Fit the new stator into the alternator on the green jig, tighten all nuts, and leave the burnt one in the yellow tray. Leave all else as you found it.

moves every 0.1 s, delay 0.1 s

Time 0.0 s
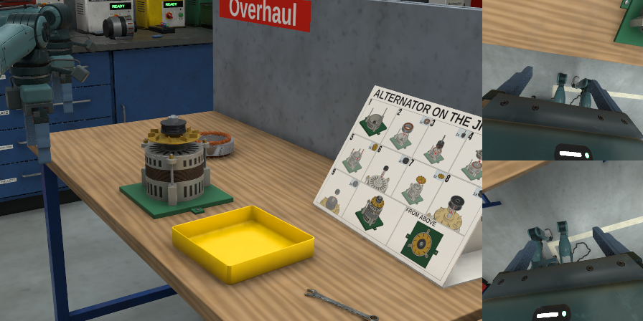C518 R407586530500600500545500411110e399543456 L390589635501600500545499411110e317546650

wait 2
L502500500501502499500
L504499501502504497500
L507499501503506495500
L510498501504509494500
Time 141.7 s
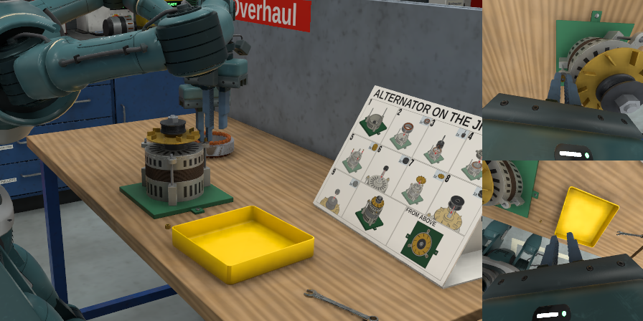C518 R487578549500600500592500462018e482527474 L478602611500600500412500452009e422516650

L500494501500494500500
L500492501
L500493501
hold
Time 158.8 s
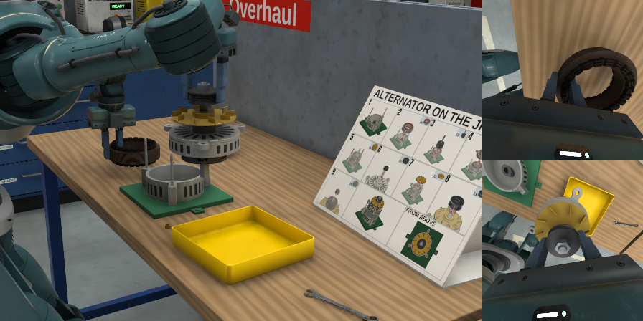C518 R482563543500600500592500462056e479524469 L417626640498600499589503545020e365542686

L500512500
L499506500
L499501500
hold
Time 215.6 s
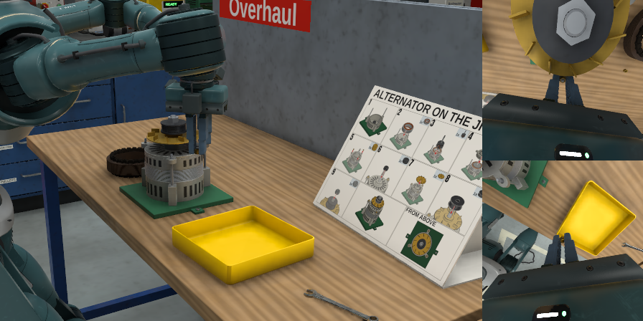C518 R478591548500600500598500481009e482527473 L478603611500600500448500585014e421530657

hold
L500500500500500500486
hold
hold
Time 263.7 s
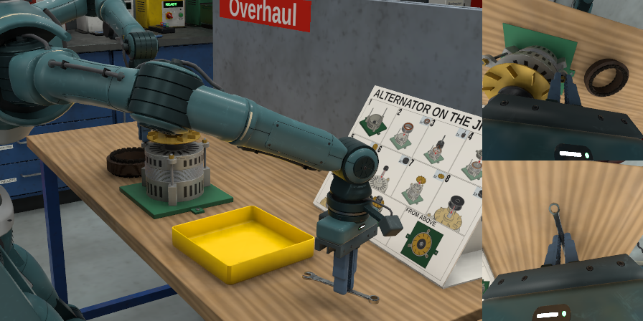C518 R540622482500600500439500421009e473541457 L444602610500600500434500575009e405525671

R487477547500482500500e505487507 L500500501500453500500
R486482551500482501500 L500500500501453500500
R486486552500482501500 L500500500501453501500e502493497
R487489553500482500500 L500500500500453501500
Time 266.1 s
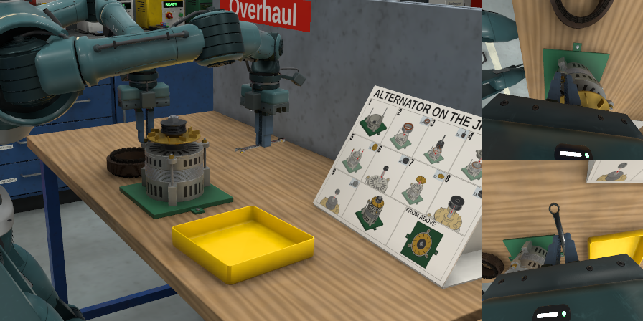C518 R512600594500600500563500422009e488532523 L444602610500600500598500519009e405529672

L499501499499557500500
L499501499499557500500
L499501499500556501500e501502500
L499501499500556501500
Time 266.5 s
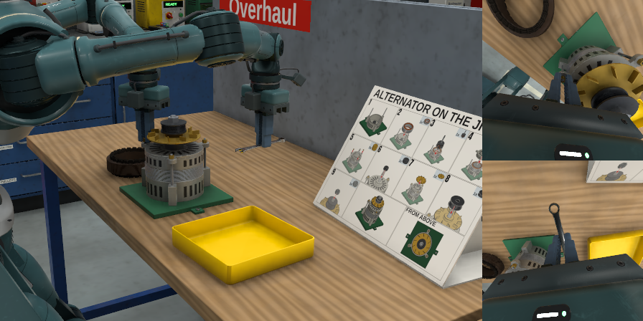C518 R512600593500600500563500422009e488532523 L444602610501600500580500440009e405530672

L499501499499557501500
L498501499499557501500e501502499
L498501499500557501500
L498501499500556501500
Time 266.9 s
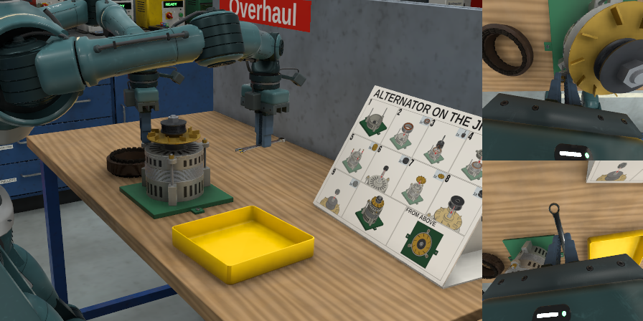C518 R512600593500600500563500422009e488532523 L444603610500600500510500401009e405531672

L498501500499556501500
L498501500499557501500e500501500
L498501500500544501500
L498501500500522501500
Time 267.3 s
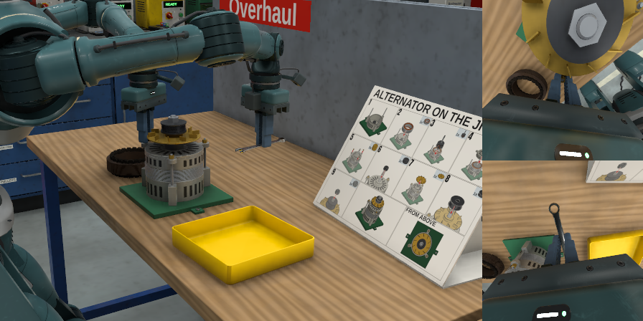C518 R512600593500600500563500422009e488532523 L444603610500600500435500424009e405532672

hold
hold
L498501500500500501510
L498501501500500500505
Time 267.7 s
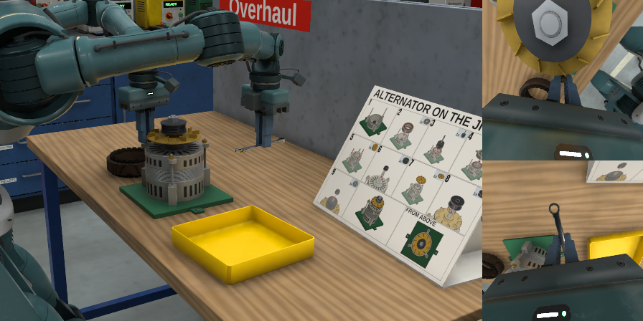C518 R512600593500600500563500422009e488532523 L444603610500600500427500432010e405532672

L500500501500496500500
L501500500500477500500
L500500499500457500500
L500500500500447500500
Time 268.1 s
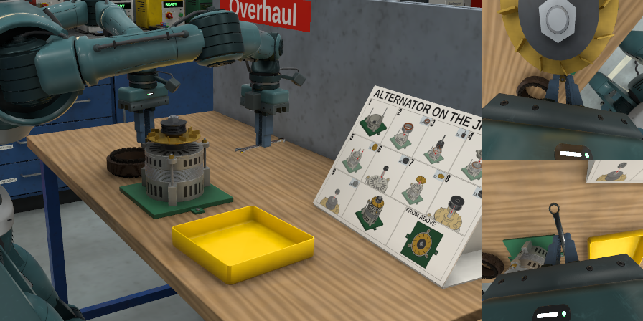C518 R512600593500600500563500422009e488532523 L444603610500600500444500417014e405532673

L500500500501445500500e501496499
L500500500501445500500
L500500500500446500500
L500500500500445500500e499498501
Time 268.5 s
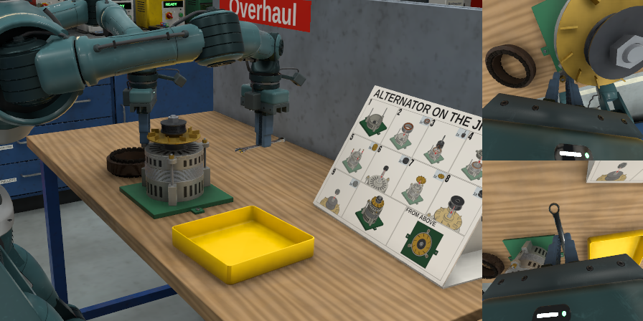C518 R512600593500600500563500422009e488532523 L444603610500600500520500402014e405531672

L500500500500445500500
L501500500500445500500e500495499
L501500500500445500500
L500499500500445500500
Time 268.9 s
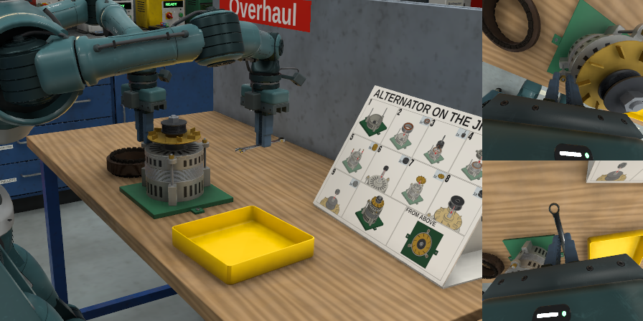C518 R512600593500600500563500422009e488532523 L444603610500600500584500446014e405530672

L499500500500445500500
L500500500500445500500e500496499
L500500500501445500500
L500500500501445500500
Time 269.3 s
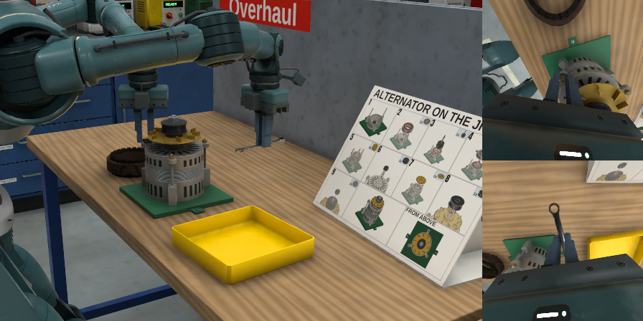C518 R512600593500600500563500422009e488532523 L444603610500600500597500524014e405529672

L500500500500445500500
L500500500500445500500e500496499
L500500500500445500500
L500500500501445500500
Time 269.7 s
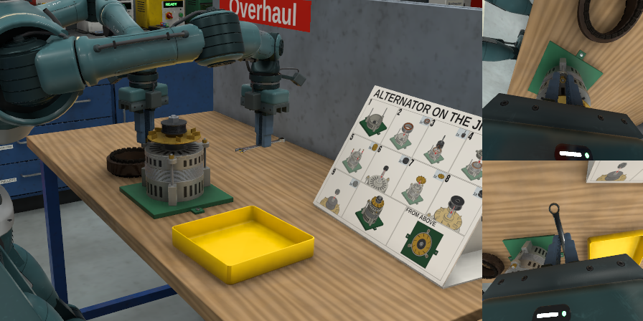C518 R512600593500600500563500422009e488532523 L444603610500600500550500587014e405528671

L500500500501445500500e501494498
L500500500500445500500
L500500500500445500500
L500500500500445500500
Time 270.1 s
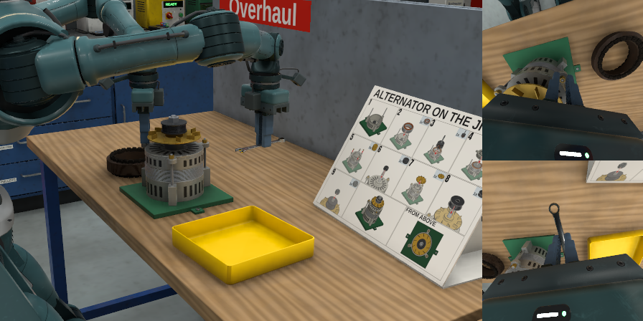C518 R512600593500600500563500422009e488532523 L444603610500600500472500596014e405526671

L500500500501445500500e501495498
L500500500501445500500
L500500500500449500500
L500501500500467500500
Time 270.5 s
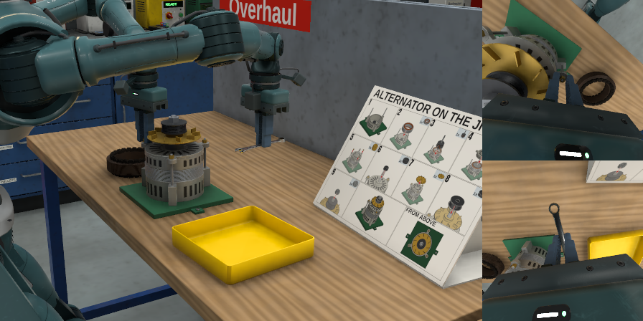C518 R512600593500600500563500422009e488532523 L444603610500600500412500547014e405525670

L500502500500487500500
hold
hold
hold
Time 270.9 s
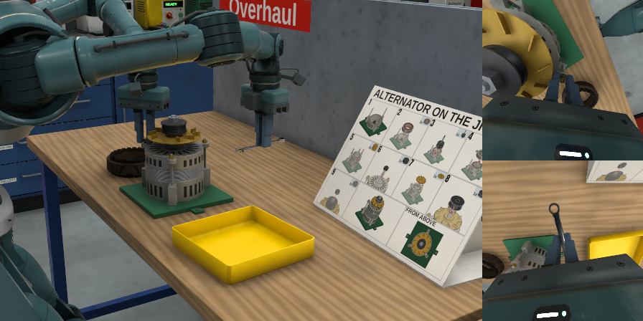C518 R512600593500600500563500422009e488532523 L444603610500600500404500529014e405525670

L500500500500500500486
hold
hold
hold
L499500500500512500500
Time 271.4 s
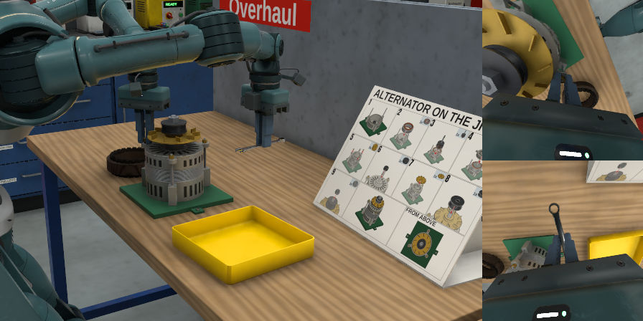C518 R512600593500600500563500422009e488532523 L444603610500600500404500528009e405525670

L499500500500534500500e500499500
L499500500500550500500
R500500500 L499500500500554500500
L499500500500555500500
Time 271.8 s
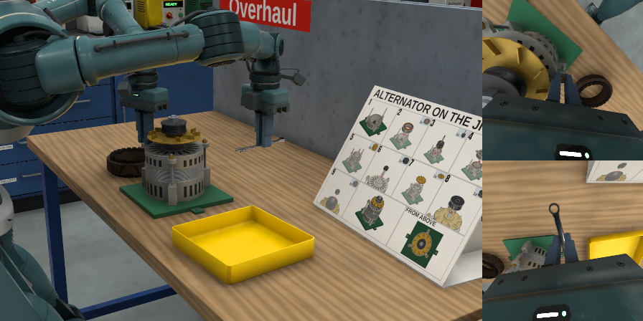C518 R512600593500600500563500422009e488532523 L444603610500600500431500572009e405526671

L499500500500555500500
L499500500500555501500e500502501
L499500500499555501500
L499500500500555501500
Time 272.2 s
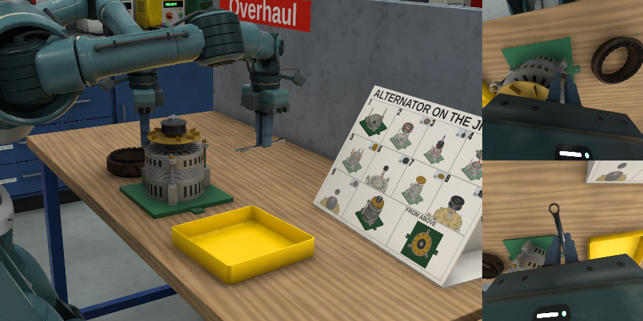C518 R512600593500600500563500422009e488532523 L444603610500600500503500600009e405527671

L499500500500556501500e501501499
L499500500500555501500
L499500500500555501500
L499500500500555501500
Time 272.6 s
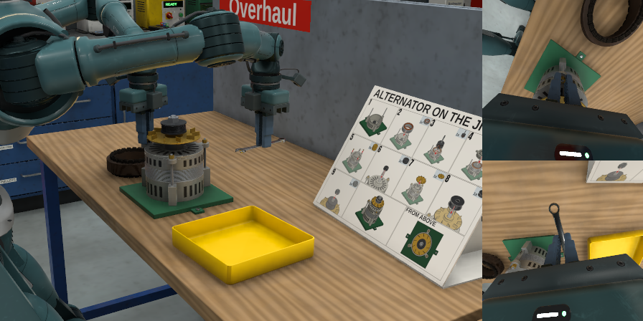C518 R512600593500600500563500422009e488532523 L444603610500600500574500567009e405529672

L499500500500555501500e500501501
L499500500500555501500
L499500500500556501500
L499500500500556501500
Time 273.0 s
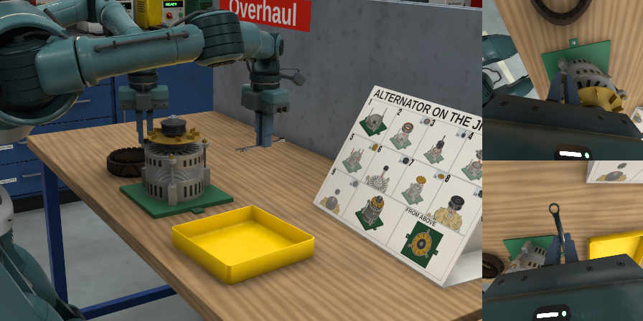C518 R512600593500600500563500422009e488532523 L444603610501600500600499493009e405530672

L499500500500555501500e500501501
L499500500500555501500
L499500500500555501500
L499500500500555501500e501501499
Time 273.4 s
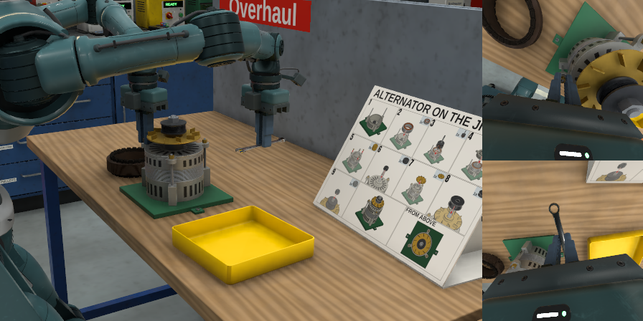C518 R512600593500600500563500422009e488532523 L444603610501600500564500423009e405531672

L499500500500556501500
L499500500500556501500
L499500500500555501500
L499500500500555501500e500500501
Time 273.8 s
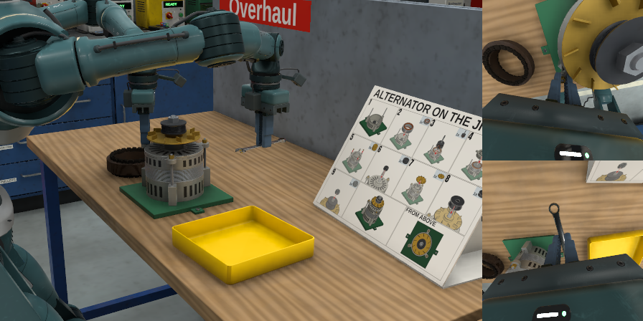C518 R512600593500600500563500422009e488532523 L444603610501600500488500401009e405532672

L499500500500556501500
L499500500500544501500
L499500500500522501500
hold
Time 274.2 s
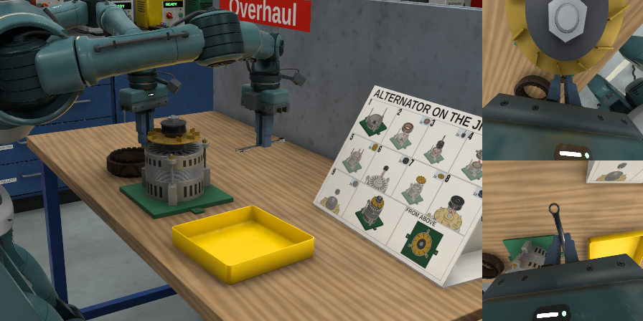C518 R512600593500600500563500422009e488532523 L444603610500600500428500430009e405532673

hold
hold
L499500500500499501510
L499500500500499500505
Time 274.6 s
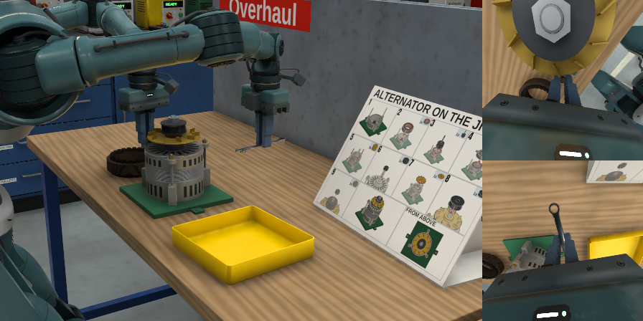C518 R512600593500600500563500422009e488532523 L444603610500600500427500432011e405532672

hold
hold
L501500500500496501500
L500500500500478501500
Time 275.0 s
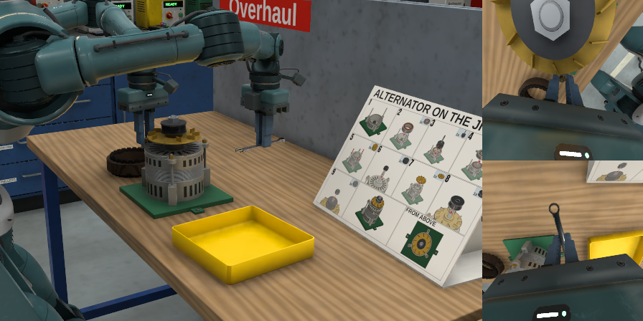C518 R512600593500600500563500422009e488532523 L444603610500600500429500430014e405532672

L500500500500458500500e500496499
L500500500500447500500
L500500500501445500500
L500500500501445500500
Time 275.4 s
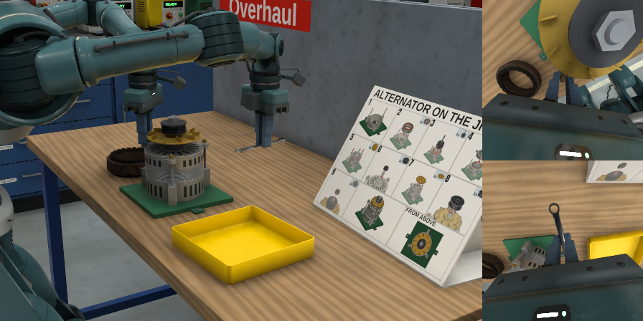C518 R512600593500600500563500422009e488532523 L444603610500600500490500400014e405532672

L500500500500445500500e500496499
L500500500500445500500
L500500500500445500500
L500500500500445500500
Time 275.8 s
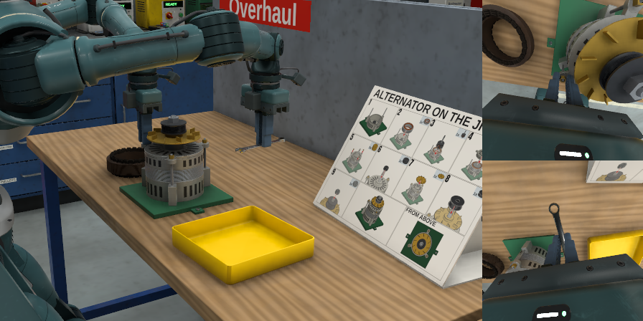C518 R512600593500600500563500422009e488532523 L444603610500600500565500424014e405531672

L500500500501445500500e500497500
L500500500501445500500
L500500500501445500500
L500500500500444500500e500496499
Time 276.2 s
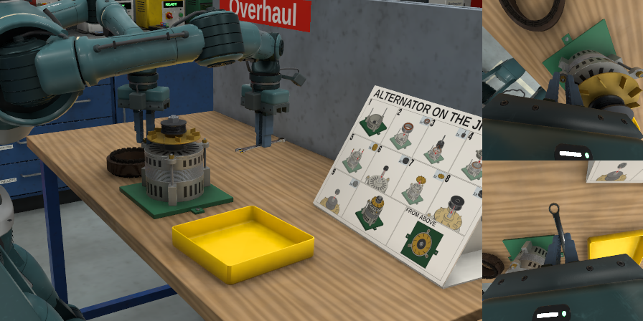C518 R512600593500600500563500422009e488532523 L444603610500600500600500494014e405530672

L500500500500445500500
L500500500500445500500
L500500500501445500500
L500500500501445500500e500495499
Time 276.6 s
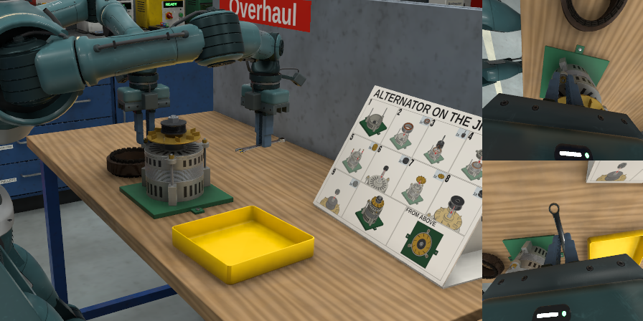C518 R512600593500600500563500422009e488532523 L444603610499600500573500568014e405529671

L501500500501445499500
L500500500500445499500
L500500500500445500500e500496499
L500500501500445500500
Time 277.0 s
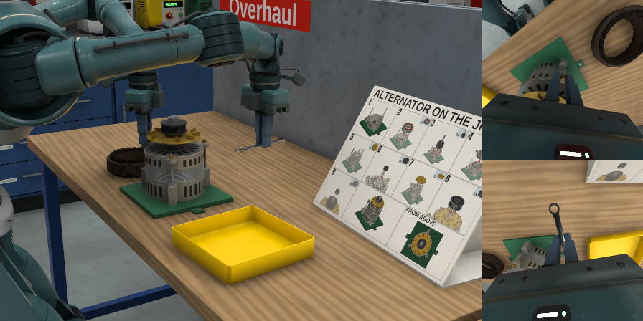C518 R512600593500600500563500422009e488532523 L444603610500600500502500600014e405527671

L500500500500445500500
L500500500500445500500
L500500500501445500500e501495499
L500500500501445500500
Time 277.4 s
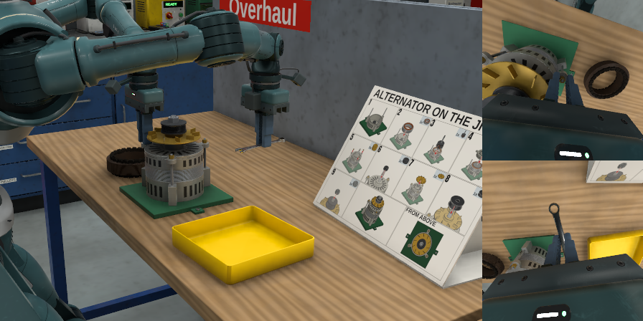C518 R512600593500600500563500422009e488532523 L444603610500600500429500571014e405526671

L500500500500449500500
L500500500500467500500e500496499
L500500500500487501500
hold
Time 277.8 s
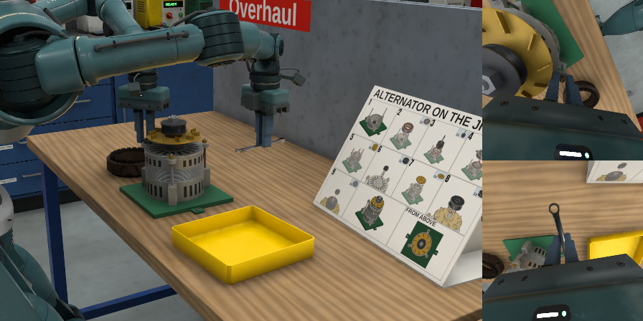C518 R512600593500600500563500422009e488532523 L444603610500600500404500528014e405524670

hold
hold
L500500500500500499486
hold
L500500500500500500500
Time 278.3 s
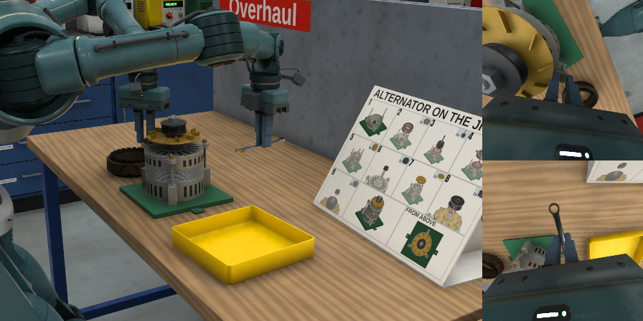C518 R512600593500600500563500422009e488532523 L444603610500600500404500528010e405524670

hold
L499500500500504500500
L499500500500523500500
L499500500500543500500
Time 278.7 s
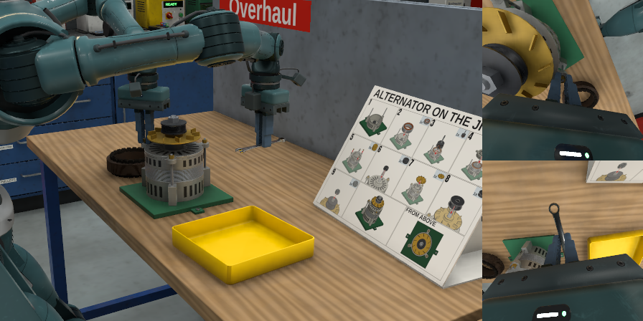C518 R512600593500600500563500422009e488532523 L444603610500600500406500534009e405525670

L499500500500553500500
L499500500500555501500e500502501
L499500500500555501500
L499500500500555501500
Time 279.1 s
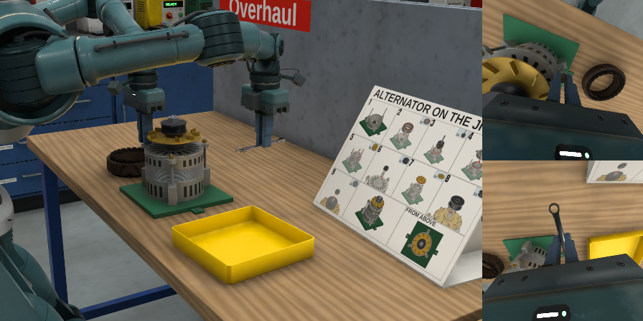C518 R512600593500600500563500422009e488532523 L444603610500600500455500589009e405526671

L499500500500555501500e500502501
L499500500500555501500
L499500500500555501500
L499500500499555501500
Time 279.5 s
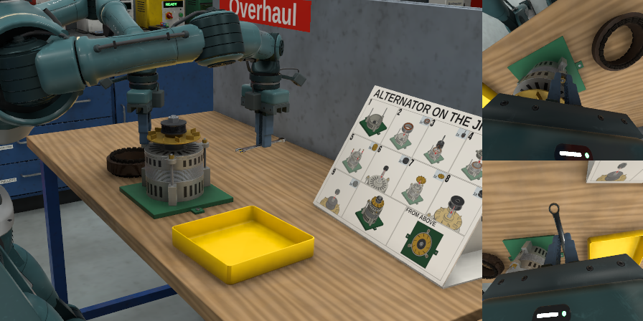C518 R512600593500600500563500422009e488532523 L444603610500600500533500594009e405528671

L499500500500555501500e500502501
L499500500500555500500
L499500500500555501500
L499500500500555501500e501500499
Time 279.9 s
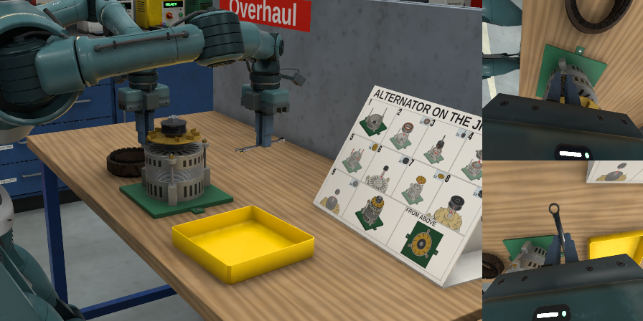C518 R512600593500600500563500422009e488532523 L444603610501600500591499541009e405529672

L499500500500555501500
L499500500500555501500
L499500500500556501500
L499500500500555501500e500501501
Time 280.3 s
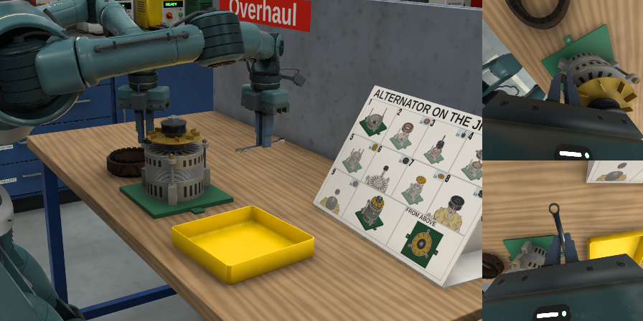C518 R512600593500600500563500422009e488532523 L444603610501600500593499463009e405530672

L499500500500555501500
L499500500500555501500
L499500500500555501500
L499500500500555501500e501500499
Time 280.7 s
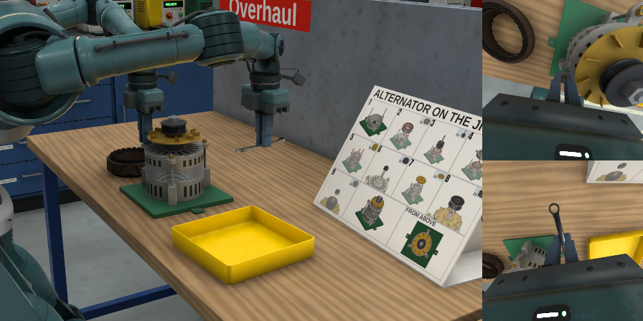C518 R512600593500600500563500422009e488532523 L444603610501600500538500407009e405532672

L499500500500555501500
L499500500500556501500
L499500500500555501500
L499500500500551501500e500500501
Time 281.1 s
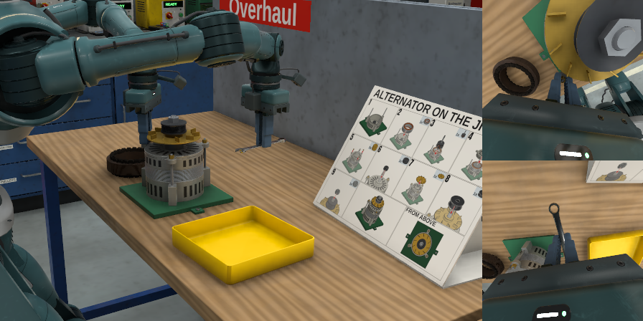C518 R512600593500600500563500422009e488532523 L444603610501600500459500409009e405532673

L499500500500533501500
L499500500500513501500
hold
hold
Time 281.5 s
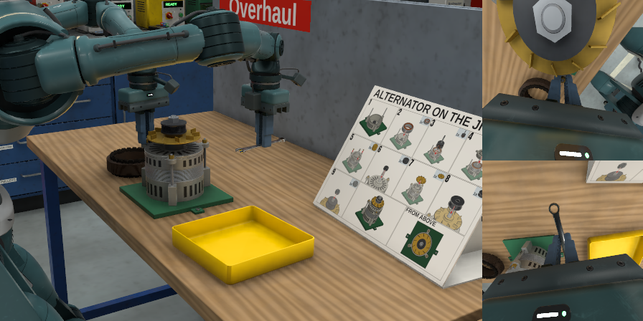C518 R512600593500600500563500422009e488532523 L444603610501600500427500431009e405532672

L499500500500500501510
L499500500500500501505
hold
hold
